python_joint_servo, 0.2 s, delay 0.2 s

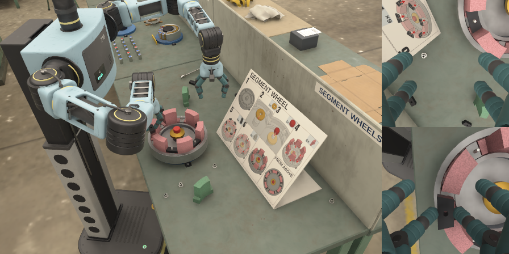R joints 86 31 -105 134 -101 66 -105, 248 -10 146, -12 23 -97, 88 47 0, 63, tips 19 -40 131, 19 40 131, -19 16 133, -19 -16 132. L joints 96 36 -100 100 94 -82 70, 471 115 205, 0 0 -100, -99 -12 0, 69, tips 19 42 131, 19 -43 131, -19 -42 131, -19 43 131. Torso joints 776. Base. Camera 591 -900 919, -16 74 -65, 99 15 -7
right.servo_j([1.502, 0.550, -1.839, 2.336, -1.766, 1.144, -1.835])
right.gripper.move(0.063)
right.move_thumb(0.019, -0.040, 0.131)
right.move_index(0.019, 0.040, 0.131)
right.move_middle(-0.019, 0.016, 0.133)
right.move_ring(-0.019, -0.016, 0.132)
left.servo_j([1.672, 0.622, -1.745, 1.743, 1.632, -1.440, 1.226])
left.gripper.move(0.069)
left.move_thumb(0.019, 0.042, 0.131)
left.move_index(0.019, -0.043, 0.131)
left.move_middle(-0.019, -0.042, 0.131)
left.move_ring(-0.019, 0.043, 0.131)
torso.move(0.776)
base.move(0.000, 0.000, 0.000)

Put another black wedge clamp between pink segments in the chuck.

right.servo_j([1.479, 0.555, -1.858, 2.328, -1.787, 1.124, -1.844])
right.move_middle(-0.019, 0.007, 0.130)
right.move_ring(-0.019, -0.008, 0.130)
left.move_index(0.019, -0.042, 0.131)
left.move_middle(-0.019, -0.043, 0.131)
